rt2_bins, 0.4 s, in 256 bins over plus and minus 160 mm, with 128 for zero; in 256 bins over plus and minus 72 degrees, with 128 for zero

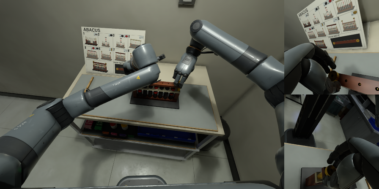R 552 -212 180, 1 0 -100, -74 67 -1, 29, tips 17 24 124, 26 69 124, 6 69 125, -13 40 67. L 591 24 182, 1 1 -100, -83 -56 -1, 29, tips 17 -24 123, 26 -70 124, 6 -70 124, -13 -40 66. Camera 125 -2 634, 62 -2 -79, -3 -100 0

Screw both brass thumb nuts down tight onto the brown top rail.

0 128 128 128 128 128 125 213 128 132 128 128 124 128 128 126 128 128 128 128 128 128 128 128 128 125 213 128 124 128 128 132 128 128 131 128 128 128 128
